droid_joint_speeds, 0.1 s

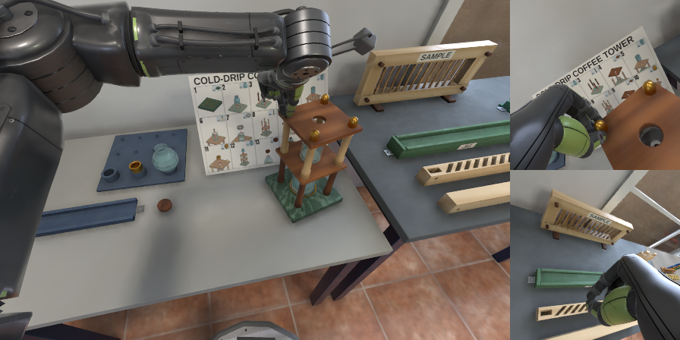R joints 89 64 -49 82 -118 98 -153, 521 -481 1094, -1 0 -100, 94 -35 -1, 0, tips 14 41 123, 18 52 125, 7 44 68, -10 41 61, -22 40 55. L joints 109 6 -97 87 66 -84 100, 545 -61 1003, 12 -10 -99, -96 -27 -10, 0, tips 16 -37 124, 19 -63 128, 5 -39 120, -10 -43 56, -22 -41 51. Torso joints 338. Base. Camera 100 -1 1303, 66 2 -75, 2 -100 0

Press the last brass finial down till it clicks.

[0.00, 0.00, 0.00, 0.00, 0.00, 0.00, 0.00, 1.00, 0.000, 0.000, 0.000, 0.000, 0.000, 0.000, 0.000, 0.000, 0.000, 0.000, 0.000, 0.000, 0.000, 0.000, 0.000, 0.00, 0.00, 0.00, 0.00, 0.00, 0.00, 0.00, 0.98, 0.002, 0.017, -0.006, 0.010, -0.014, -0.007, -0.001, -0.022, -0.001, 0.000, 0.000, 0.000, 0.000, 0.000, 0.000, 0.000, 0.000, 0.000, 0.00]
